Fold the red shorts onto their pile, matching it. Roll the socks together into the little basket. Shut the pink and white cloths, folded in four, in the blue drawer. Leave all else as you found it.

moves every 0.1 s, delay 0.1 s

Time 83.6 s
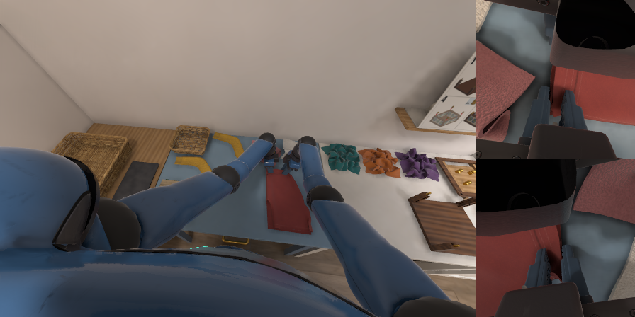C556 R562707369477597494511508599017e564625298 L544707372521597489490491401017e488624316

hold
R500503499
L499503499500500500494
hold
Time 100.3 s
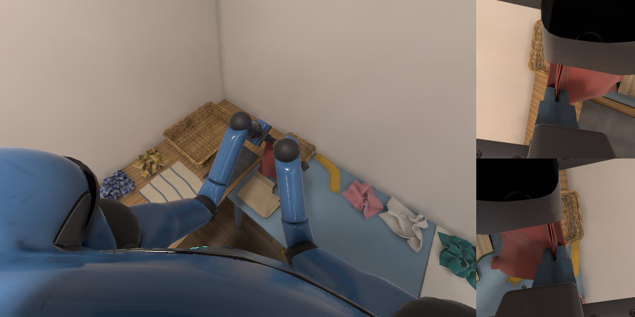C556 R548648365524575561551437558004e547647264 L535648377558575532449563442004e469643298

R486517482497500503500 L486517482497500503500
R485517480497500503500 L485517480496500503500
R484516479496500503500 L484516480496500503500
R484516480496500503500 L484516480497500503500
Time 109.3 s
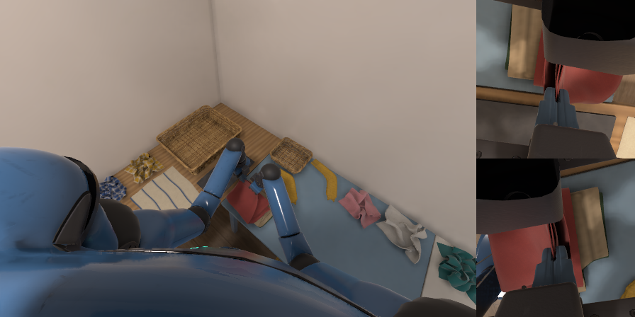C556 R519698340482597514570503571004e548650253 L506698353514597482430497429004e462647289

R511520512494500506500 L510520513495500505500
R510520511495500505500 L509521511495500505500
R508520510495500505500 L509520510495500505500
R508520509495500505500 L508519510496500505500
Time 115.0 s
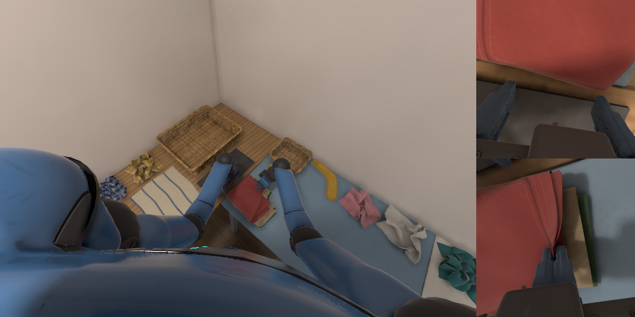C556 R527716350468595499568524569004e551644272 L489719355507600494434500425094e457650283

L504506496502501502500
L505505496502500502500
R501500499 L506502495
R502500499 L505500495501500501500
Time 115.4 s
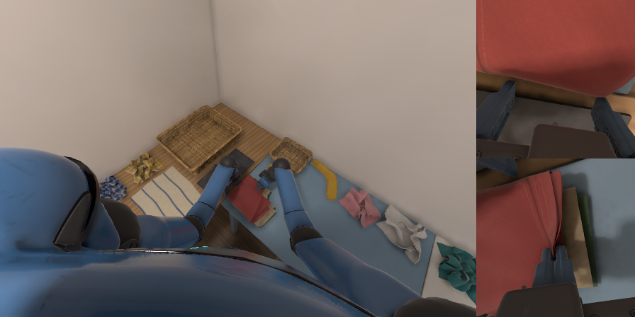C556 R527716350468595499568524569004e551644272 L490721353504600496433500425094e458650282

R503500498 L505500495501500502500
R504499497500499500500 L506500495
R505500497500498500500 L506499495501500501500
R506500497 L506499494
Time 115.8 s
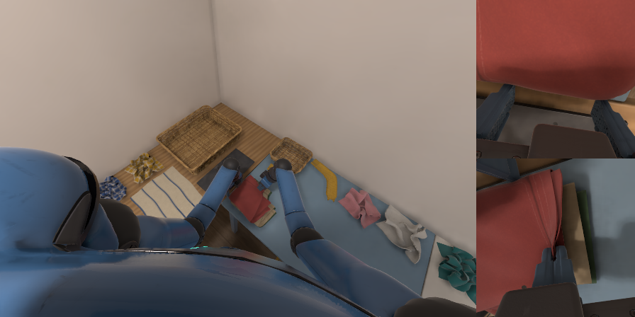C556 R529715348468595499567524570004e551644271 L493721351502600498433500425094e458650281

R506500497499499500500 L506499494501500501500
R506499496500498500500 L506499495
R505499497500498500500 L505499496
R505500497 L504500496501500500500
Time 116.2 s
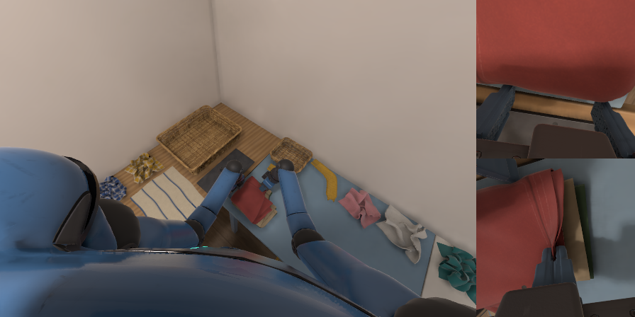C556 R531715347467595498565524572004e552645270 L495721349501600499433500425094e458651279

R504500498500499500500 L504500496
R503500498 L504500497
hold
R501501499 L500500500500499500500
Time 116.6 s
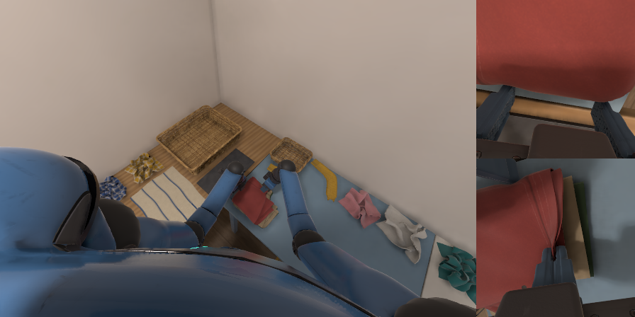C556 R532715346467595498565524572004e553645269 L497721347501600500433500426094e458651278

L500499500
hold
R500500500500500500510
R501500501500500499507
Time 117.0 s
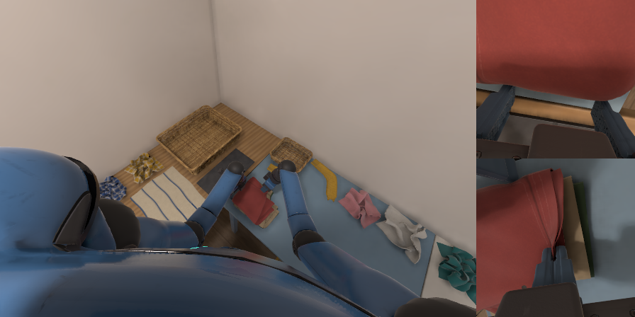C556 R533716346467595498565524572004e553645269 L497721347501600500434500425094e458651278

R502500502500499499517
R502501503501499499500
R503501503501500499528
R503501504501500499500
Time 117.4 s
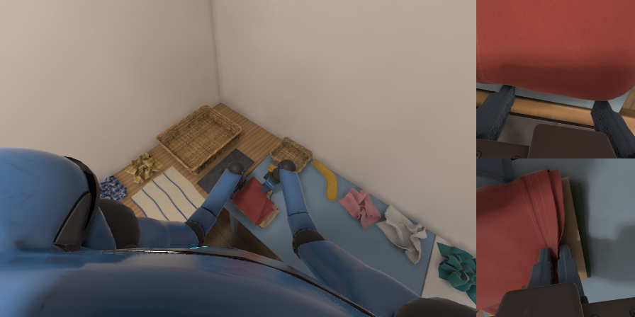C556 R533716347469595498564522573011e553645270 L497721347501600500434500425094e458651278

R504500505502500499500
R505500505502500499500
R506500506502500498504
R507500508502500498500
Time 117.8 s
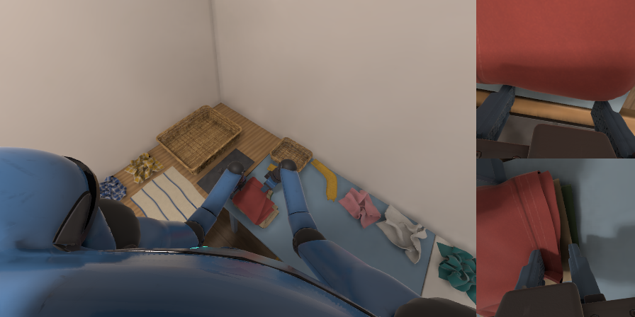C556 R535716349470596500565520573036e553644270 L497721347501600500434500425094e458651278

R508500509503500498504
R508500509503500498500
R507499508503500497500
R506499507503500497500
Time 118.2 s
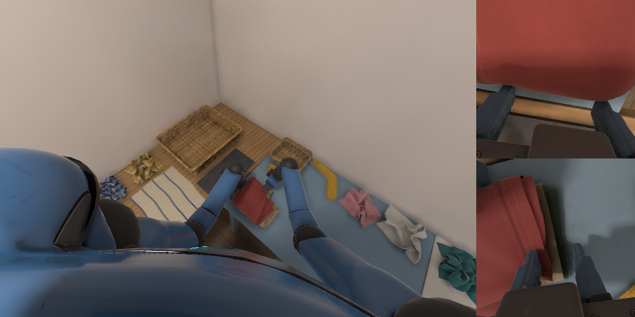C556 R539716354474596505565514574040e554643272 L497721347501600500434500425094e458651278

R504499504503500497506
R504495501503500497500
R504490499503500497507
R506484496503500497500
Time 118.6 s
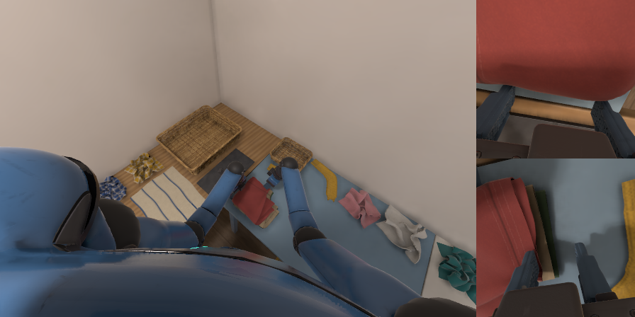C556 R541715355478597509566508575052e553644271 L497721347501600500434500425094e458651278

R508480494503500496507
R510481492503500496500
R510483491503500497500
R510488484502500496500
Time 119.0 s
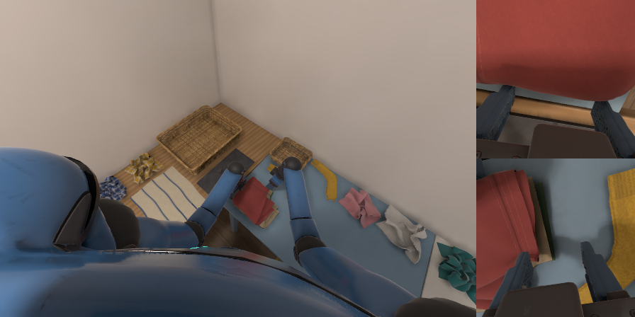C556 R544707352483598513566501575060e553647265 L497721347501600500434500425094e458651278

R510493475501500496505
R510495464500500497500
R510495455500501496505
R508496450500500496500
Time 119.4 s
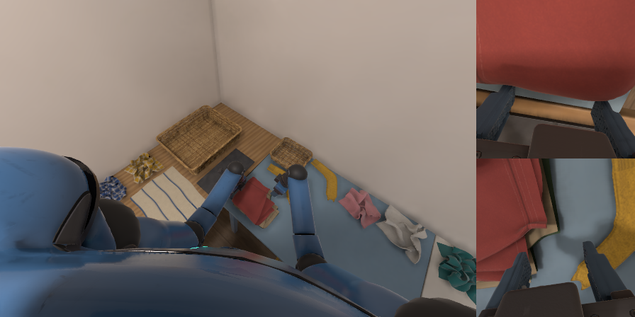C556 R549703339489598515566496575070e554650253 L497721347501600500434500425094e458651278

R506497451499500497500
R505497459499500497500
R504498469
R502500483
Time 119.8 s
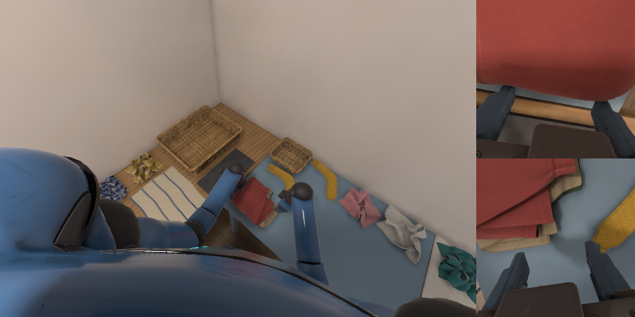C556 R552701320494599515566493575070e553653234 L497721348501600500434501425094e458651278

hold
R500500500
hold
R500500499
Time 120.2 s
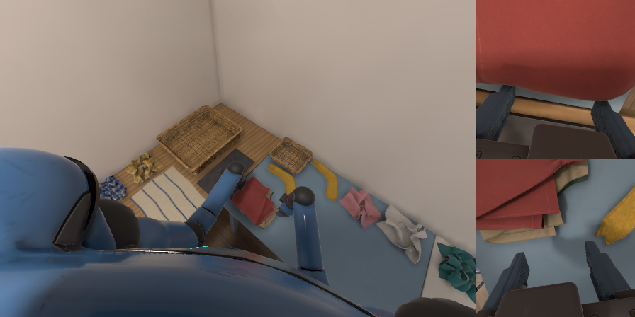C556 R552702317494599515566493575070e553653229 L497721347501600500434500425094e458651278

R499504495499501499500
R498509490497502499500
R497514485496503499500
R497517482496504499500
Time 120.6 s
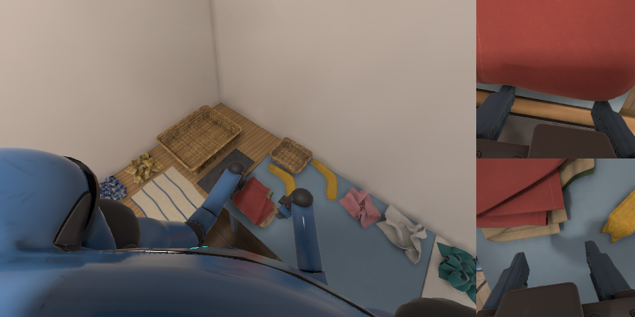C556 R551704314495599512568495574070e553653228 L497721347501600500434501425094e458651278

R496518481495504499500 L500499500
R495519481495504500500
R495520483496504499500
R495519487497504499500
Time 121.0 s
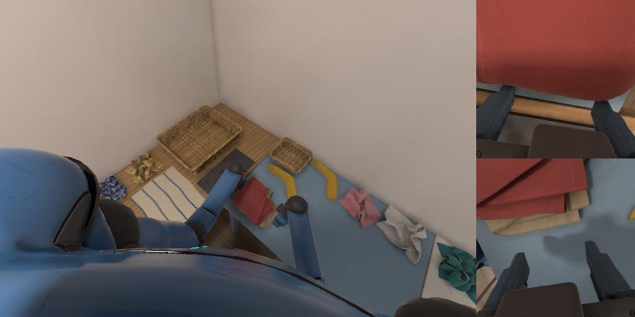C556 R549713306497600505572499569070e553652224 L497720347501600500434501425094e458651278

R495520492497504499500
R494522494497504498500
R494519498498503498500
R494514500499503499500
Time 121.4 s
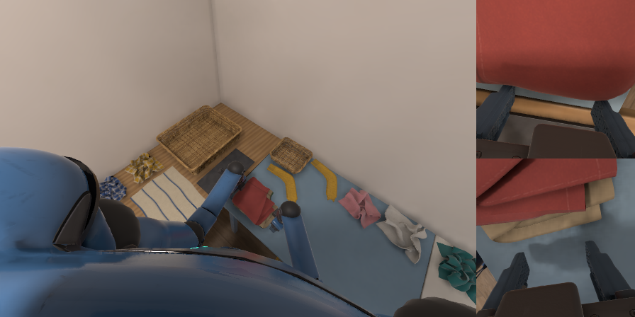C556 R547722302500600500576500565070e554652223 L497720347501600500434501425094e458651278

R495508502 L500499499
R496503503
R496500504
R495499504 L501500500
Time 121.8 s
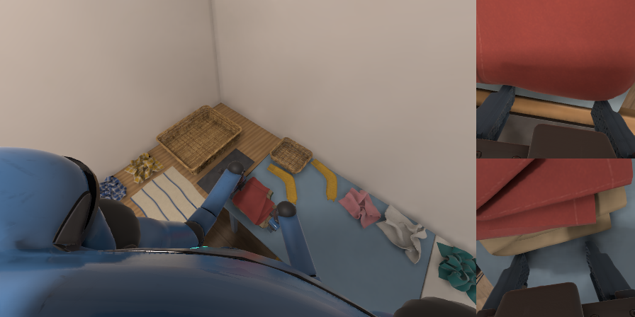C556 R545725303500600500577500564070e554652225 L497720347501600500434501425094e458651278

R495499505 L501500500
R494499505
R495500505
R495500505
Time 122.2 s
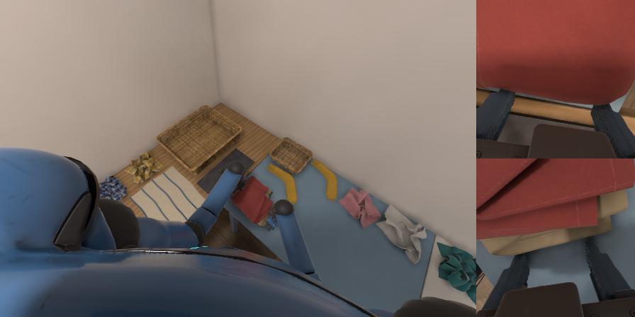C556 R543725305500600500577500564070e554653227 L497720347500600500434501425094e458651278

R495499506 L501500498
R495499507
R494499507
R494499507
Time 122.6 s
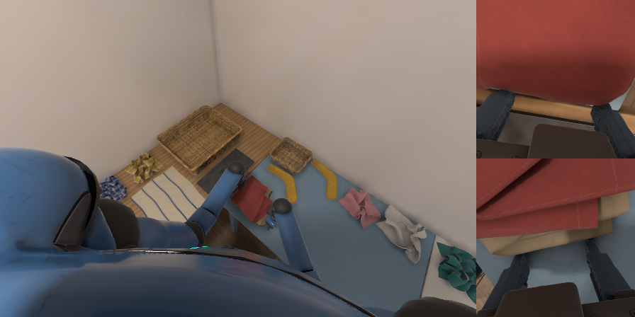C556 R542725306501600499576500565070e554653229 L496720348500600501433501426094e458651278

hold
hold
hold
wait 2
R500498503 L499500500
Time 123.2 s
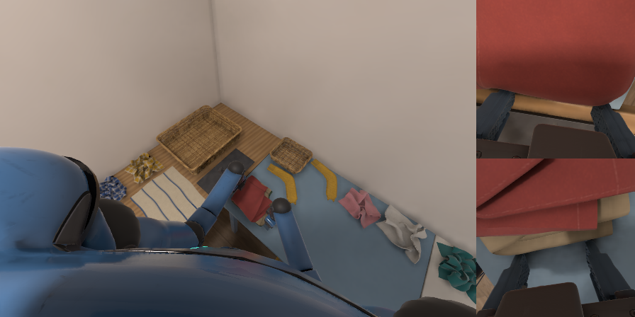C556 R541725306501600499576500565070e554653229 L496720348499600501433501426094e458651278

R503497499 L495499504497499498500
R505496495 L492498507497499497500
R506496492 L490496508498500497500
R505492493501499500500 L491491506499500497500
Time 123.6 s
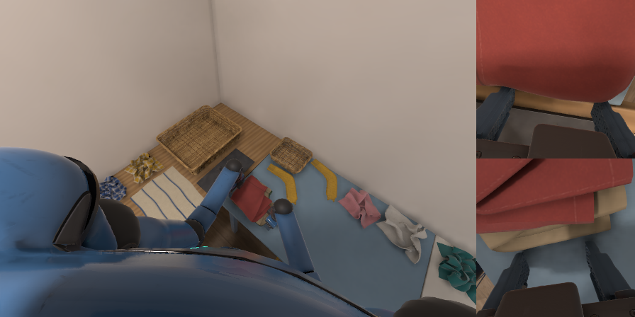C556 R542724305500600500577500564070e554653227 L494720350502600499433500425094e458651279

R503485495503497501500 L494486503499499497500
R501478495504496501500 L494480500499500496500
R499473496505495502500 L494475499499500495500
R498469497506493502500 L494473498499500495500
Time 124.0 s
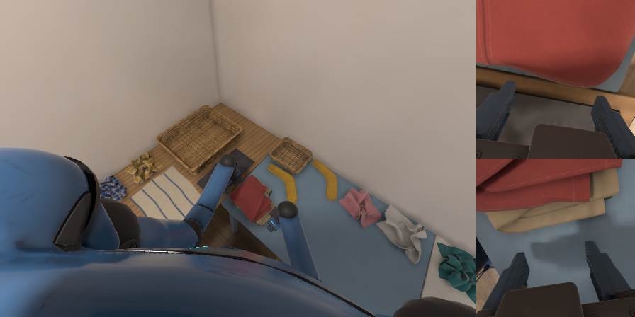C556 R544718303499600504575498567070e555652222 L491714351507600497434502425094e456651279

R499470497506493502500 L494474498499500496500
R499475498505494502500 L496478499500500496500
R499481498504495501500 L497483499500500497500
R499489499 L498491500
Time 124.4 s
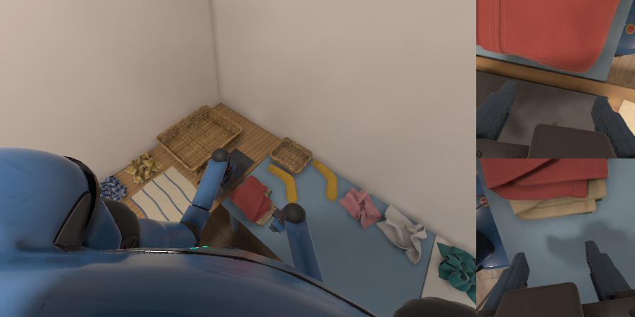C556 R543705302495599512568494573070e555651215 L489702351514599496434507425094e455651278

hold
hold
hold
hold
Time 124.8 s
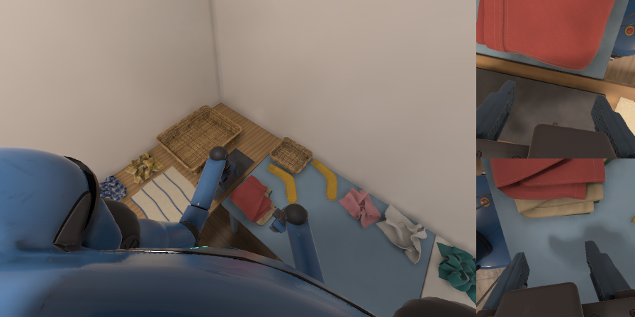C556 R543703301495599514566493575070e555651214 L488700351515599496434507425094e455651278

hold
R501500500
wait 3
R494500502501500500488 L503501494500500499484
R487500504502500501477 L507501488500500498467
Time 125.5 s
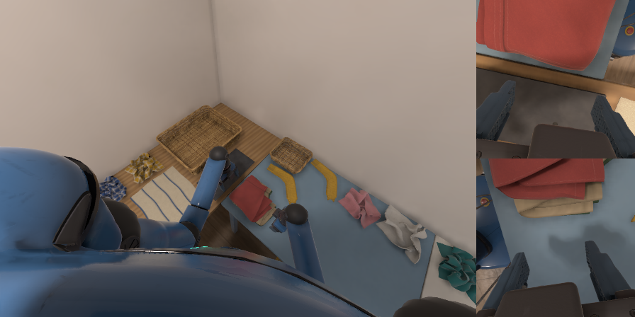C556 R543703302495599514566493575070e555651214 L488700351515599496434507425094e455651278

R482500505 L509502484
R479501506502500501465 L511503481500501498460
R476501508 L512503479499501498460
R475501509502500501482 L512503478499500498460
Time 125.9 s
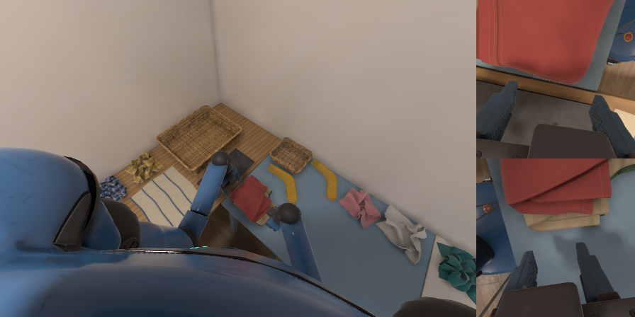C556 R536703304494598517566492574042e557651216 L492701344517598496434509426082e453652272

R476501509502499501500 L512504479500500498461
R478502508502499500488 L512505480500500498460
R482502506502500500500 L510505483499500498474
R486502505 L509505487
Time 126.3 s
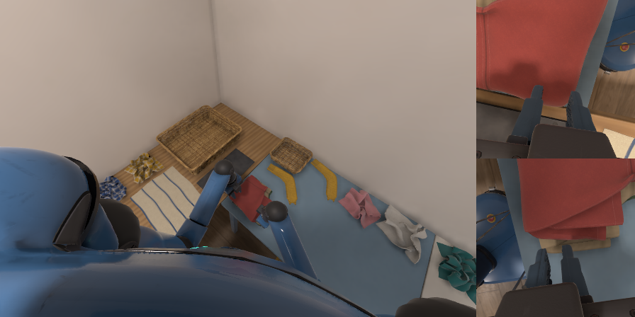C556 R526704308493598519566490575011e557652222 L497703335520598495434510426024e451653266

R490505504 L507508489500500499500
R493508504 L505511492
R494512503 L505513494
R494515502 L505515494
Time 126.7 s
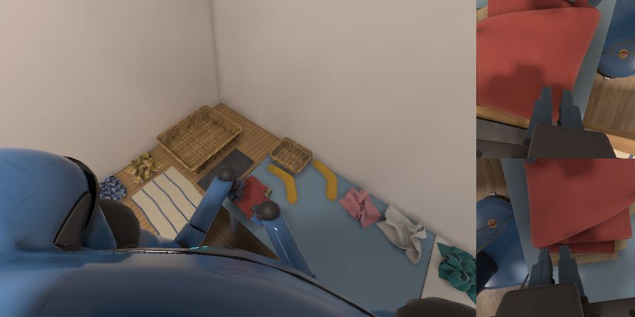C556 R520707310493598520566489574012e556652225 L501707330521598495434511426012e450653262

R495516502 L503516494
R496516502 L503515496
R498513501 L503512497
R499509501 L502509498
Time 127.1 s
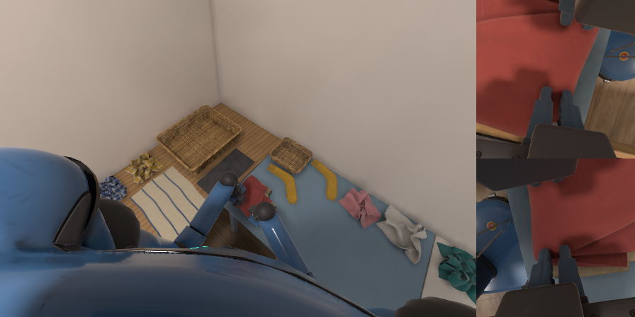C556 R518713311493598520566489574012e556652227 L502714328521598495434511426012e449653262

R499506501 L500505499
R499503500 L500503500
hold
hold
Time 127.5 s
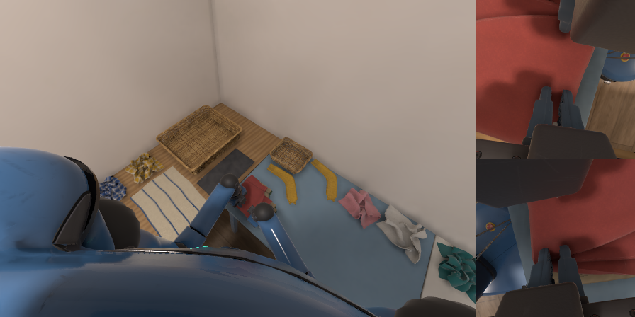C556 R518716311493598520566489574012e556652227 L503716327521598495434511426012e449653262

hold
R501494500 L499495500
R502487499 L498489501
R503483497 L498484502
